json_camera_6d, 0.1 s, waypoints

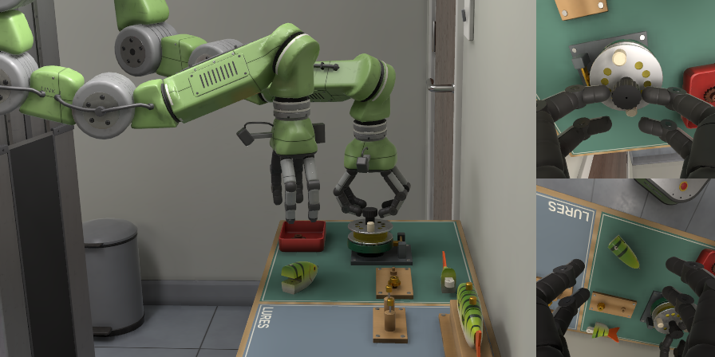R 44 44 1455, 4 96 27, -19 -26 95, 86, tips 19 -51 146, 18 51 146, -18 51 147, -18 -51 147. L 192 65 1614, 6 94 33, -95 -4 31, 29, tips 18 22 130, 18 -23 130, -18 -22 130, -18 22 130. Base. Camera 1359, -4 -96 -27
{"right": {"position": [0.044, 0.044, 1.455], "rotation": [-0.982, 0.086, -0.171, -0.187, -0.256, 0.948], "gripper": 0.086, "thumb": [0.019, -0.051, 0.146], "index": [0.018, 0.051, 0.146], "middle": [-0.018, 0.051, 0.147], "ring": [-0.018, -0.051, 0.147]}, "left": {"position": [0.192, 0.065, 1.614], "rotation": [-0.305, 0.336, -0.891, -0.950, -0.044, 0.309], "gripper": 0.029, "thumb": [0.018, 0.022, 0.130], "index": [0.018, -0.023, 0.130], "middle": [-0.018, -0.022, 0.130], "ring": [-0.018, 0.022, 0.130]}, "base": [0.000, 0.000, 0.000]}

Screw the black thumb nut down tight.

{"right": {"position": [0.044, 0.044, 1.455], "rotation": [-0.983, 0.088, -0.162, -0.180, -0.254, 0.950], "gripper": 0.086, "thumb": [0.019, -0.051, 0.146], "index": [0.018, 0.051, 0.146], "middle": [-0.018, 0.051, 0.147], "ring": [-0.018, -0.051, 0.147]}, "left": {"position": [0.178, 0.066, 1.613], "rotation": [0.452, 0.291, -0.843, -0.892, 0.154, -0.425], "gripper": 0.028, "thumb": [0.018, 0.022, 0.130], "index": [0.018, -0.022, 0.130], "middle": [-0.018, -0.022, 0.130], "ring": [-0.018, 0.021, 0.129]}, "base": [0.000, 0.000, 0.000]}
